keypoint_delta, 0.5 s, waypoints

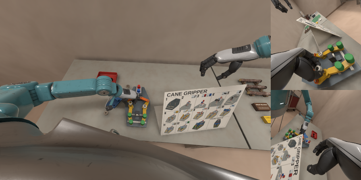R 317 313 276, 0 100 1, -89 0 45, 44, tips 15 17 124, 24 76 125, 7 76 125. L -30 544 258, 0 100 0, -96 0 -27, 16, tips 16 -30 124, 24 -60 125, 6 -62 125. Base. Head 16 57. Camera 1425, 0 84 54, 100 0 0

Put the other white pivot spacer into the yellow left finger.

R500500500496500502504500498t500500500i500500500m500501500 L500529500514500503486500495t501487497i499507498m500506498
